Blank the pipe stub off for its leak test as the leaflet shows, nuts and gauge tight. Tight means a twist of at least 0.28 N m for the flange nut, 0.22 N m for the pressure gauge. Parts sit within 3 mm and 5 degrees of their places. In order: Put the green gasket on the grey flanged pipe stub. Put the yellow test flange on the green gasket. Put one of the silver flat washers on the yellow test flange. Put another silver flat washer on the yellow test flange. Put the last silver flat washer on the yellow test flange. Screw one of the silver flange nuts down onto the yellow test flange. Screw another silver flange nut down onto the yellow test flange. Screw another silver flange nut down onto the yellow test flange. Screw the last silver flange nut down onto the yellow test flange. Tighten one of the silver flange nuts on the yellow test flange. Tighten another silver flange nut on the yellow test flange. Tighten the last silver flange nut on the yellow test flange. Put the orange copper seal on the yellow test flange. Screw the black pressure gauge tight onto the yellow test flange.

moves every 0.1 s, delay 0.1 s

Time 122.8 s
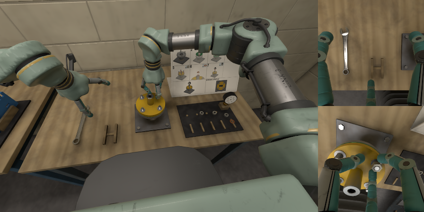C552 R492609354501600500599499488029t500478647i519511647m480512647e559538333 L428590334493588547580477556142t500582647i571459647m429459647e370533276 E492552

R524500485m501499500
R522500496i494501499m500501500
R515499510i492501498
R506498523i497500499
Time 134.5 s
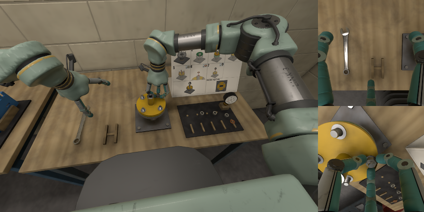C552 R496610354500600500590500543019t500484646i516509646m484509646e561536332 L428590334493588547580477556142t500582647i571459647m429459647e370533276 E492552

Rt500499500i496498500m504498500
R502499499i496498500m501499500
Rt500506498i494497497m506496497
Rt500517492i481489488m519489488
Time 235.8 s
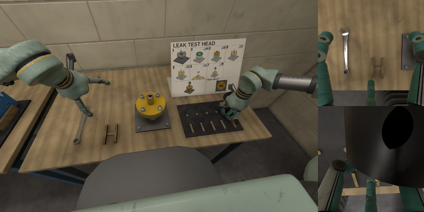C552 R588636343500600500589500455016t500485647i514508647m486508647e628548292 L428590334493588547580477556142t500582647i571459647m429459647e369533276 E492552

Rt500511494i486492492m514492492
hold
Rt500510495i487492493m513493493
hold
hold
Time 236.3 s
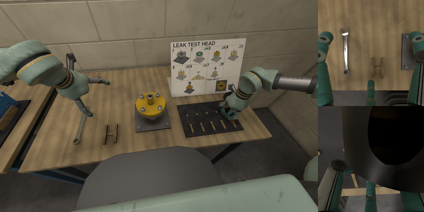C552 R588637343500600500589500455014t500486646i513508646m487507646e628549292 L428590334493588547580477556142t500582647i571459647m429459647e369533276 E492552

R499491499
R497482499500499500500
R487474498503497499500
R474471496506494498500
R461471495512491496500
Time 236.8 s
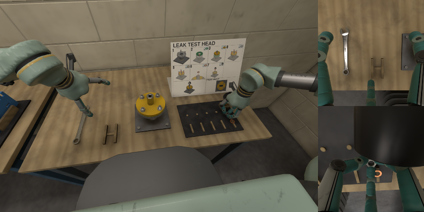C552 R585631343500600502590501457014t500486646i513508646m487507646e628546291 L428590334493588547580477556142t500582647i571459647m429459647e369533276 E492552

R453473494515489495500
R450474493517488496500
R448474493518488497500e485487520
R447473493517487499500e479485524
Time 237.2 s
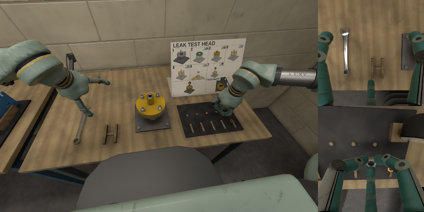C552 R569621342504598521595503470014t500486646i513508646m487507646e624542296 L428590334493588547580477556142t500582647i571459647m429459647e369533276 E492552

R445472493515487499500
R444471493511486501500
R443471493507486501500
R442471494502486502500
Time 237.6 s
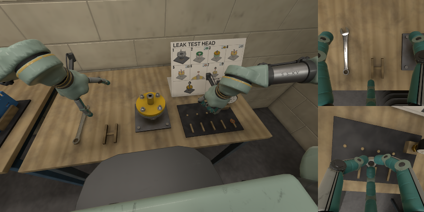C552 R549611340499592538599506487014t500486646i513508646m487507646e614536307 L428589334493588547580477556142t500582647i571459647m429459647e369533276 E492552

R442473495496486501500
R443476495490486500500
R443481496486486498500
R445486496484486496500
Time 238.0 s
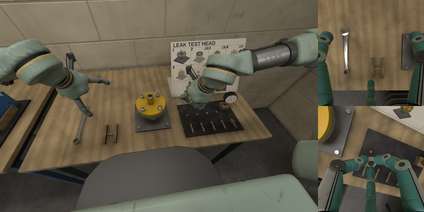C552 R528602338493595532600506504014t500486646i513508646m487507646e598528318 L428589334493588547580477556142t500582647i571459647m429459647e369533276 E492552

R448491497483487495500
R451495496483488495500e444492522
R454498496484489495500
R460499496488491495500
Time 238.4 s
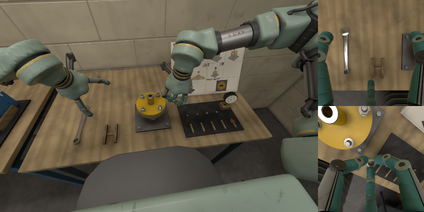C552 R509599336496599510598502520014t500486646i513508646m487507646e577524326 L428589334493588547580477556142t500582647i571459647m429459647e370533276 E492552

R468499497492492496500
R481499498496495498500
hold
hold
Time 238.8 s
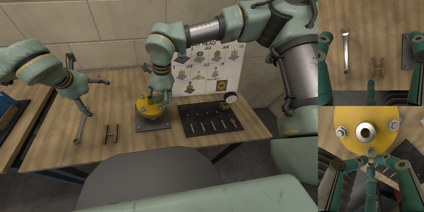C552 R499599335500600500596500528014t500486646i513508646m487507646e567524328 L428589334493588547580477556142t500582647i571459647m429459647e370533275 E492552

hold
hold
hold
hold
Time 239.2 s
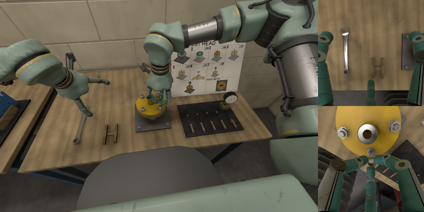C552 R498599335500600500596500528014t500486646i513508646m487507646e567524328 L428589334493588547580477556142t500582647i571459647m429459647e370533276 E492552

R502499499
hold
R503499499
hold
hold
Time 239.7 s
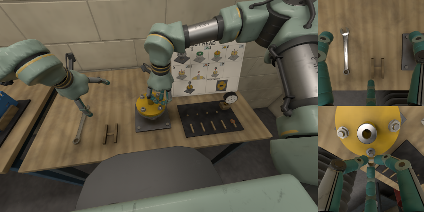C552 R499599335500600500596500528014t500486646i513508646m487507646e567524328 L428589334493588547580477556142t500582647i571459647m429459647e370533276 E492552

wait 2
R500501499
R500504499
R501506499
R501506499
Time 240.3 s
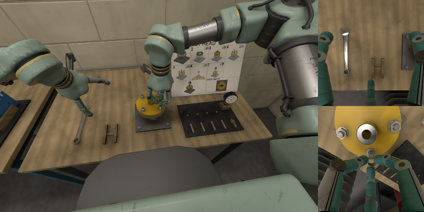C552 R499601335500600500596500528014t500486646i513508646m487507646e567525329 L428589334493588547580477556142t500582647i571459647m429459647e370533276 E492552

R501505499
R501505499i487491493
R501506499
R501506499
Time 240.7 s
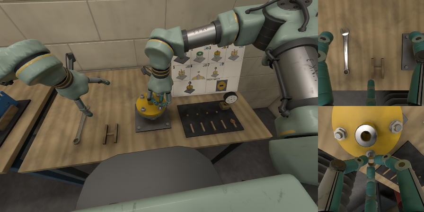C552 R499603335500600500596500528014t500486646i514507646m487507646e567527329 L428589334493588547580477556142t500582647i571459647m429459647e370533276 E492552

R500506499
R500505499
R501505499
R501506499
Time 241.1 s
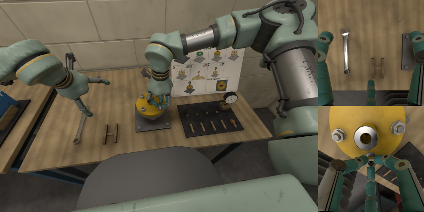C552 R499605335500600500596500528014t500486646i514507646m487507646e566528330 L428589334493588547580477556142t500582647i571459647m429459647e370533276 E492552

R501506499
R501506499
R501505499
R501503499
